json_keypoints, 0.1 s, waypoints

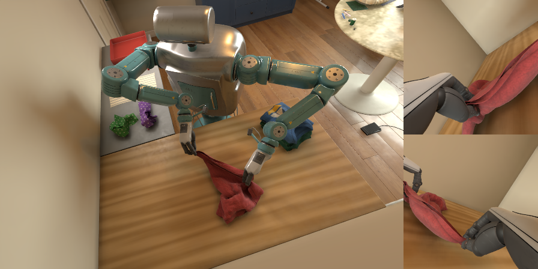R 471 111 75, 27 33 -91, 94 13 33, 0, tips 16 39 124, 22 51 126, 5 44 124. L 506 357 61, 37 -9 -92, -92 14 -38, 0, tips 15 -37 125, 22 -52 126, 5 -51 126. Base. Camera 789 379 818, -46 -30 -83, -39 91 -12
{"right": {"points": [438.1, 71.5, 183.5, 461.3, 109.5, 71.6, 480.0, 112.0, 78.2], "thumb": [16.1, 39.1, 124.2], "index": [21.6, 51.3, 125.9], "middle": [4.5, 43.7, 123.8]}, "left": {"points": [461.7, 368.0, 171.6, 496.9, 358.8, 56.8, 515.2, 356.0, 64.4], "thumb": [15.1, -37.5, 124.7], "index": [22.2, -51.5, 126.0], "middle": [4.9, -50.5, 125.6]}, "base": [0.0, 0.0, 0.000]}

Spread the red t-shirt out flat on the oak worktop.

{"right": {"points": [402.5, 80.0, 150.7, 428.1, 115.0, 38.3, 446.8, 117.4, 45.1], "thumb": [20.4, 76.6, 102.1], "index": [18.0, 23.8, 110.6], "middle": [5.5, 33.7, 116.8]}, "left": {"points": [426.7, 368.8, 133.2, 461.9, 363.2, 18.2, 480.3, 360.5, 25.7], "thumb": [20.3, -78.0, 102.0], "index": [17.4, -23.2, 110.6], "middle": [5.0, -36.8, 117.6]}, "base": [-0.1, 0.0, 0.000]}
